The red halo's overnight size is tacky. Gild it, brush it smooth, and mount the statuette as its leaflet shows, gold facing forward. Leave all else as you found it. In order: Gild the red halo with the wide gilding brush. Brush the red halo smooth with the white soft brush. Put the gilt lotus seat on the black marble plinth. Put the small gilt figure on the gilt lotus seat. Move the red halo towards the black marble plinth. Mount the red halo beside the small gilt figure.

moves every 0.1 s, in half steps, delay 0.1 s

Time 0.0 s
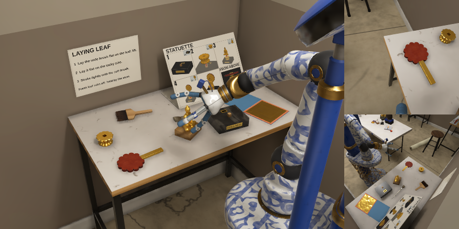C533 R508675514413549493510531595142t500418647i571541647m429541647e598605456

hold
E490500
E464502
E430503
E400504
E386505
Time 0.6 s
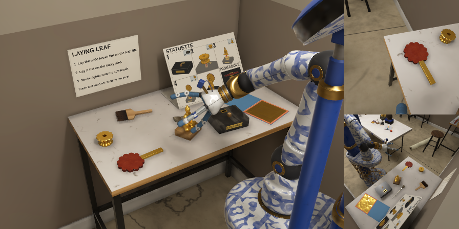C533 R508675514413549493510531595142t500418647i571541647m429541647e598605456

E391505
E415504
hold
hold
hold
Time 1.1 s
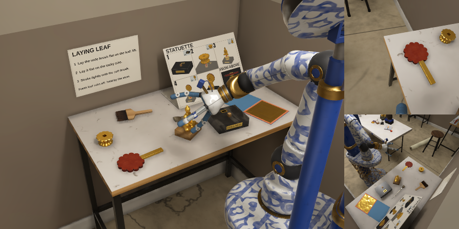C533 R508675514413549493510531595142t500418647i571541647m429541647e598605456

hold
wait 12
R500498500
R500490500e500490500
R500476500e500474500
R500462500e500462500
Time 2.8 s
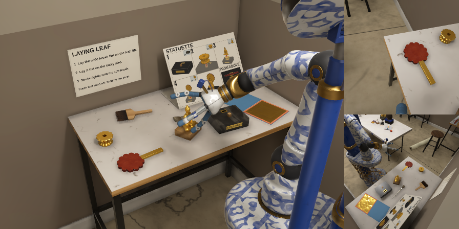C533 R508675514413549493510531595142t500418647i571541647m429541647e598605456

R500450500e503458497
R500444500e503458495
R500450500e501456496
R500458500e500456500
R500458500e499456502
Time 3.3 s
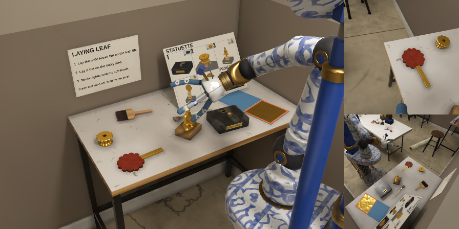C533 R508662513413549493510531595142t500418647i571541647m429541647e598594455

R500454500e500456500
R500456500e500456500
R500456500e500456500
R500456500e500456500
R500458500e499456502
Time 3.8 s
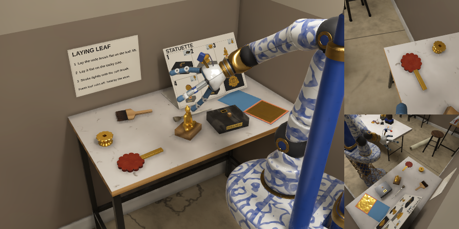C533 R508651513413549493510531595142t500418647i571541647m429541647e598583455

R500460500e499456502
R499466502e497456505
R500478500e497466505
R500492500
hold
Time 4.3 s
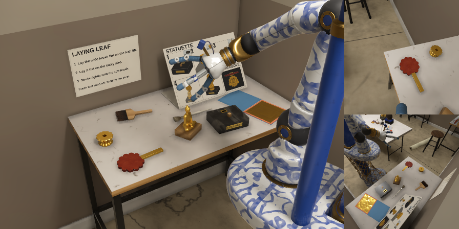C533 R508642514413549493510531595142t500418647i571541647m429541647e598572456

hold
hold
hold
B504498500
B512495500
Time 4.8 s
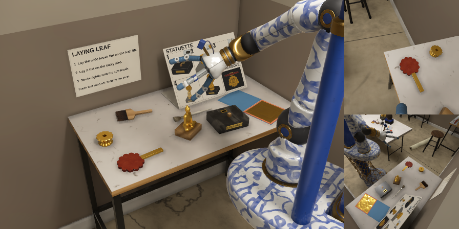C533 R508641514413549493510531595142t500418647i571541647m429541647e598571456

B522491500
B530488500
B537485500
B542482500
B545481500
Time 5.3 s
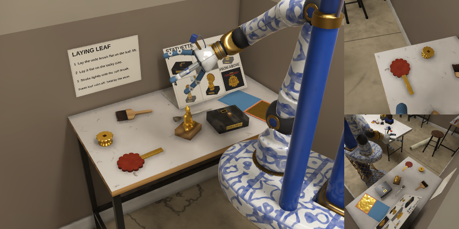C533 R501641528413549493510531595142t500418647i571541647m429541647e592571469

B544482500
B541483500
B535485500
B528488500
B519492500
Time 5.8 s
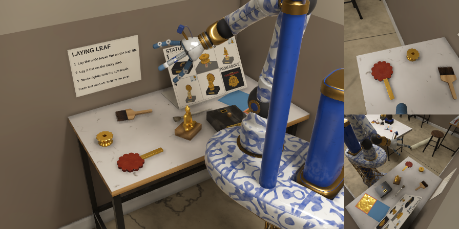C533 R492642549413549493510531595142t500418647i571541647m429541647e583571490

hold
hold
hold
hold
hold
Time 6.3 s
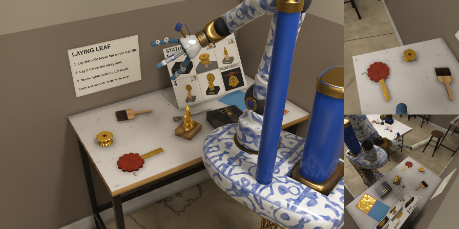C533 R491641552413549493510531595142t500418647i571541647m429541647e581571495

hold
hold
hold
R492524516511484497500t500502500i498499500m502499500
R485550535523466491500t500508500i493496500m507496500
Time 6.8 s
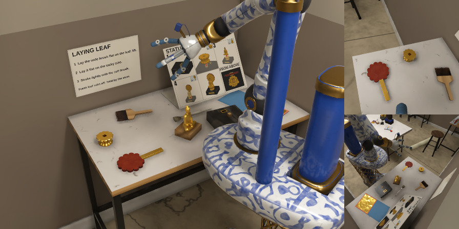C533 R491642552413549493509530595142t500418647i571541647m429541647e581571495

R476572554532452490500t500512500i490494500m510494500
R474582559538444489500t500511500i491495500m509495500
R477588558541440494500t500508500i491495500m509495500
R479588559542438498500t500506500i491495500m509495500
R481582557540440504500t500505500i491495500m509495500
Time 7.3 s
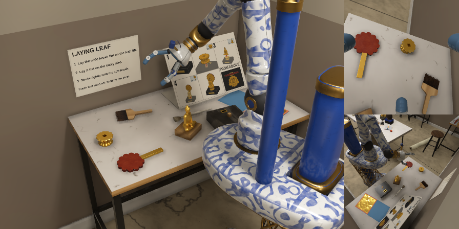C533 R485662565426561471464500593117t500433647i557533647m443533647e561573523

R482578553542440507500t500505500i491495500m509495500
R483574549541440509500t500507500i491495500m509495500
R484568547541440509500t500508500i491494500m509494500
R484564547543440511500t500508500i491494500m509494500
R484560545543440511500t500508500i490494496m510494496
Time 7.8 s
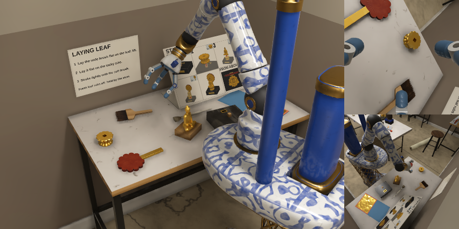C533 R481683579442570458422467553089t500443647i544525647m456525647e545586547

R482558545541440509500t500508499i490494491m510494491
R481556543541440509500t500508500i489494488m511494488
R481554541541440509500t500510496i491495490m509495490
R483550541539438508500t500511491i496498494m504498494
R483548543538438506500t500511488i497499497m503499497
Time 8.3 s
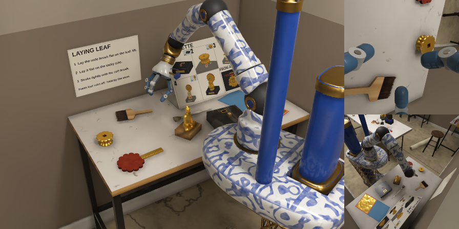C533 R477698590460581458414451488055t500457645i528516634m472516634e536599558

R481548543538436504500t500511491i500500499m500500499
R481548541536436503500t500509498i492496496m508496496
R481546541536434503500t500497503i499499500m501499500
R481544543535434501500t500498500e462546505
R478540544533434500500t500501496e461548500
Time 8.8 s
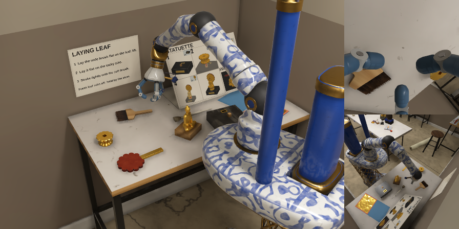C533 R473711602479592468442462428042t500467637i523514632m477514632e528613564

R476540543533434498500t500507496i493496497m507496497
R478538546534434496500t500500499i501501500m499501500
R478536546532434496500t500500499
R478534544530436495500
R480532538526442494500
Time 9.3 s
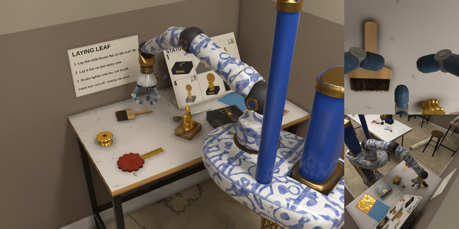C533 R467722614496599487496487401042t500470633i525514632m475514632e519627565

R484524531522454495500
R491514518515474498500
hold
hold
hold
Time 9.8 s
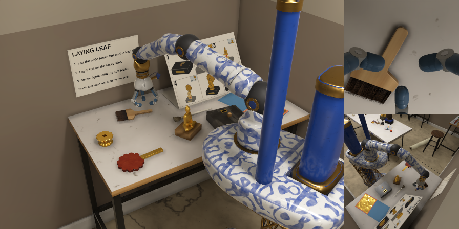C533 R465727620500600500523500403044t500470632i526515632m474515632e515633564

hold
R500498500
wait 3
R491516502500498500500
R483534504
R478548507502498501500
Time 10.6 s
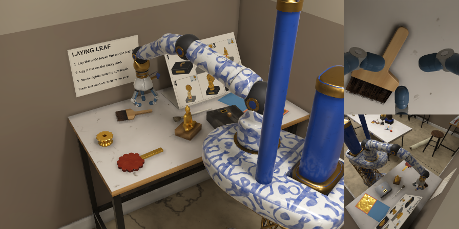C533 R464727620500600500523500403044t500470632i526515632m474515632e514635564

R480552507
R487544503
R494534500t500503500i498499500m502499500
R498524499t500503499i498498499m503498499
R499518502t500508497i491495496m509495496
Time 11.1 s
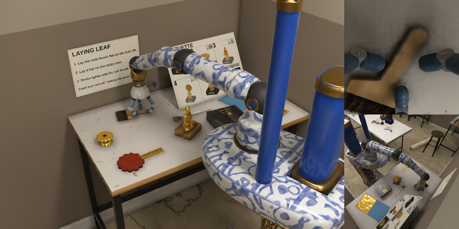C533 R460739621500600501524501403043t500471632i526515632m474515632e512649565

Rt500501500i499499500m501499500
R502506501t500504499i494496498m506496498
Rt500498502i503501502m498501502
Ri502501502m498500503
Ri504502502
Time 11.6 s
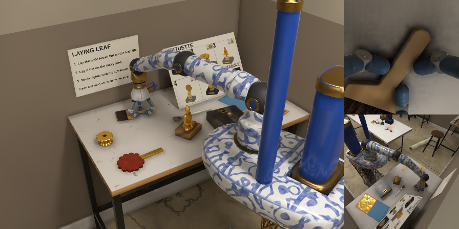C533 R460741621499600501524501403032t500476631i520512631m479513631e513650565

R500504500
R500504500t500503500i498499500m501499501
Rt500506500i496498500m504497500
hold
Rt500504500i500499500m504497500
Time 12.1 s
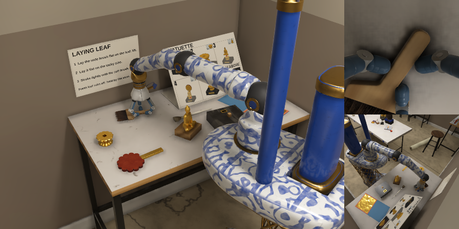C533 R460741621499600501524501403032t500478633i521512633m478513633e513650566

R502504501t500498500i501500500m504497500
Rm504497500
Rm505496500
hold
Rm505496499
Rm505496499
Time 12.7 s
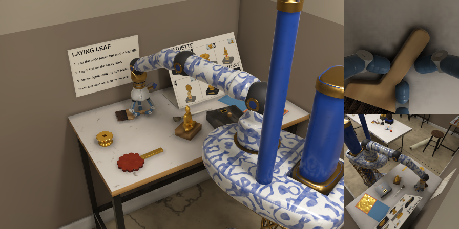C533 R460741621499600501524501403030t500477633i521512633m483511633e513650565

Rm504496500
Rm504496500
Rt500503498i496498498m503497497
Rt500509495i489494494m509494492
Rt500514492i484491489m514491487
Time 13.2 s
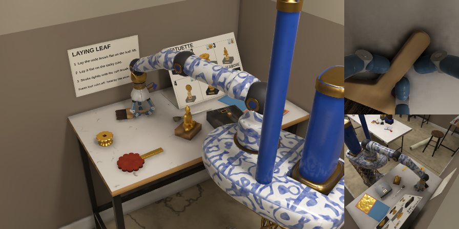C533 R460741621500600501524501403025t500476633i519511632m488508633e512651565

Rt500514492i486491490m514490487
Rt500515493i491492494m511487490
Rt500515492i496492497m506487493
Ri497491498m505486494
Ri497491497
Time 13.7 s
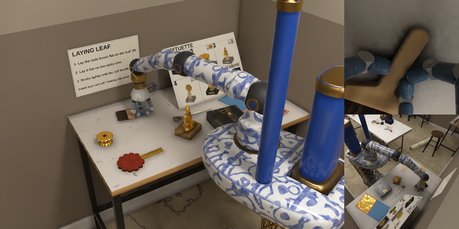C533 R460741621500600501524501403015t500478632i509510628m496510629e512651565

Rm504485492
hold
hold
R502486499t500515490i498491496m503484492
R507472498502500501500
R530466495507504504500i499490497m502484492
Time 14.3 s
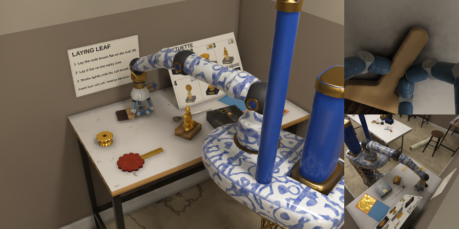C533 R460739621500600501524501403014t500478633i509509629m496509630e512649565

R554470489512510509500
R574470486515514512500e527368476
R589468482517516513500t500516489i501491497m501483492
R601466479519516513500
R607466478521518514500
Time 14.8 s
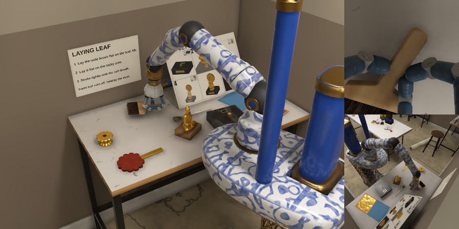C533 R477731619491598515513516402014t500477633i509508629m495508630e518620561

R605468478521518514500
R605474478518518511500i501491498m501483493
R607476478514518508500
R605480478513520507500i502490498m501484493
R604482480511520505500
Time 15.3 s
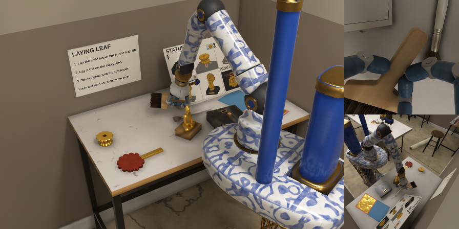C533 R505723614484593534494534406014t500477633i510508629m495508630e533598555

R604486480510520503500
R604488482508520500500
R606492482506520500500t500517488i503490498m500484493
R606494482503520497500
R606496482502520494500
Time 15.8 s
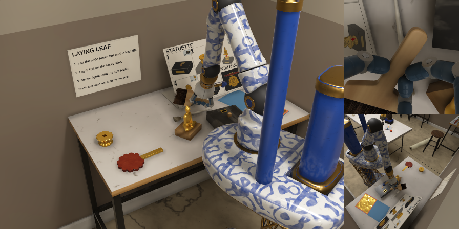C533 R533720609489589544476541412014t500477633i510508629m495508630e546589552

R606498482502520494500
R606500482500520494500
R606502482497520495500
R606502482495520495500
R606504482493520494500e550496507
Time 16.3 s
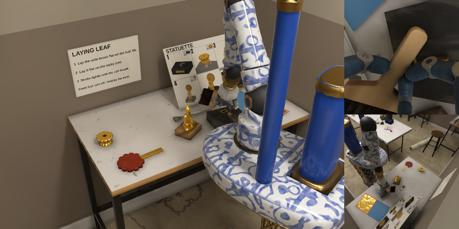C533 R561720604501589545463542417014t500477633i510508629m495508630e555587553

R604504482489520495500
R606506482486520496500
R605508484484520498500
R605512486482520499500t500518487i503490499m500485494
R607514484479520501500
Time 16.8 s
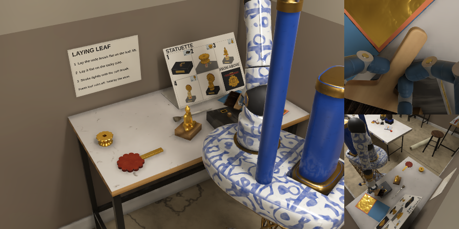C533 R589722599511594534449534421014t500477633i510508629m495508630e571586554

R607514484477520502500
R605516484472520503500
R605518486470518505500
R607518486469518507500e578536512
R602518487471518507500
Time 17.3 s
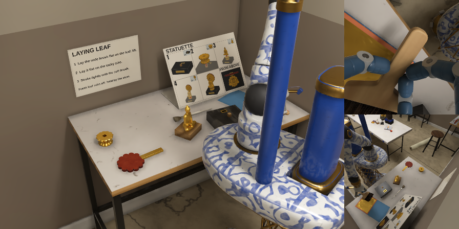C533 R618727595511599508435514425015t500477632i511508630m495508630e593591556

R585516489476516504500
R567512490481512501500
R534506494
hold
R500498500500500500500
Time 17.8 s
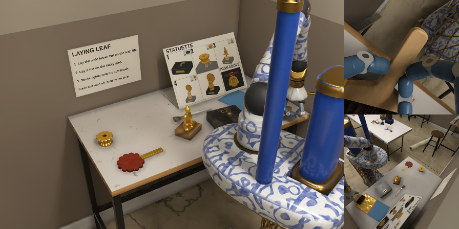C533 R635730592508599491427499431015t500477632i511508630m495508630e606600560

hold
hold
R500514500499500504500
R500528500498500508500
R501534498496500507500
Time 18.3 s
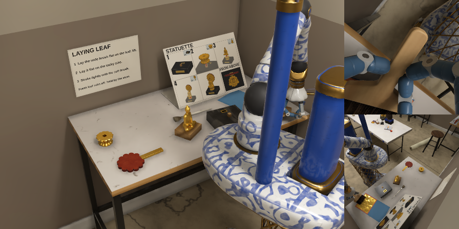C533 R634732592506599490427497432015t500477632i511508630m495508630e607601560

R498530499498498506500e530524504
R500522500e525518500
R500516500e514514502
R498512499
R498510499500500500500
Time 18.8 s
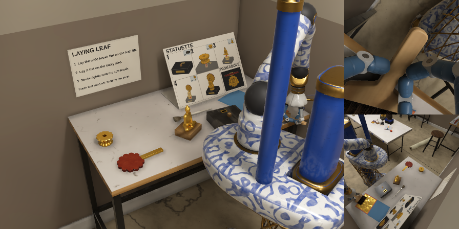C533 R634738592502599489428494431015t500477632i511508630m495508630e612606561

hold
Ri502489497m499485495
R500500500
R500498500
R500490500
R500480500
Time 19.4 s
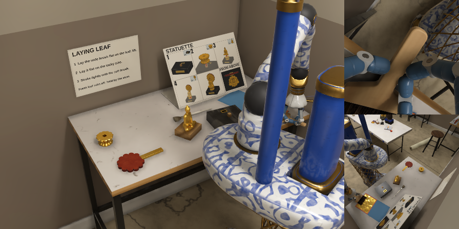C533 R634739592502599489428494431015t500477632i511508630m495508630e613607562

R500470500
R496462499
R481452495
R463442492500502500500
R439434486
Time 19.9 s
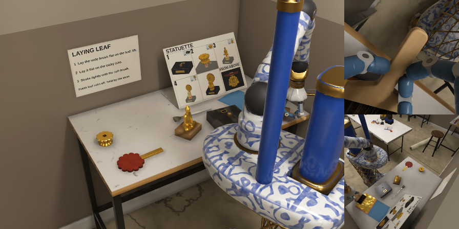C533 R632729591502599489428494431015t500477632i511508630m495508630e610601558

R422430482499504502500
R414428480499504502500
R412428479499504502500
R414428480
R412430479499504502500
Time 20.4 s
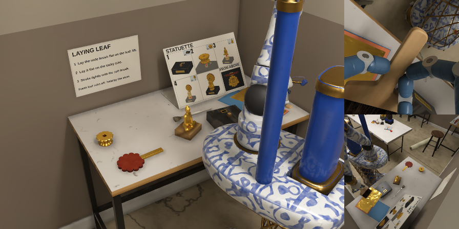C533 R611711586502600490426495433015t500477632i511508630m495508630e596585547

R411432477
R410436474499504504500
R408440472
R405446469499504504500
R402452464
